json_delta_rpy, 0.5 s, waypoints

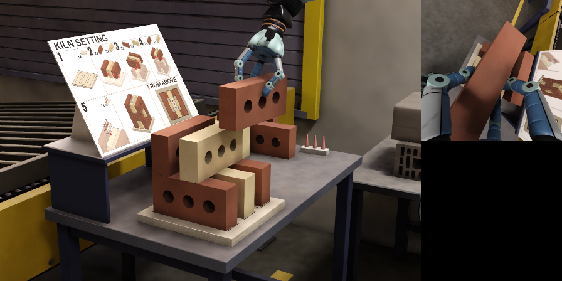R 402 277 317, 0 60 -80, 100 4 3, 38, tips 0 -42 147, 7 18 140, -10 17 141. Base. Camera -407 1524 633, 57 -77 -29, -80 -60 0

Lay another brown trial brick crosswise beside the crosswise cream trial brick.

{"arm": {"position": {"x": -21.7, "y": 66.1, "z": -70.0}, "rotation": {"roll": 0.0, "pitch": 0.2, "yaw": 7.9}, "grip": 0.16, "thumb": {"thumb_x": 0.0, "thumb_y": 39.6, "thumb_z": -16.0}, "index": {"index_x": -12.8, "index_y": -22.9, "index_z": -14.0}, "middle": {"middle_x": 17.6, "middle_y": -20.9, "middle_z": -14.9}}, "base": {"forward": -0.1, "left": -0.3, "turn_left": 0.0}}
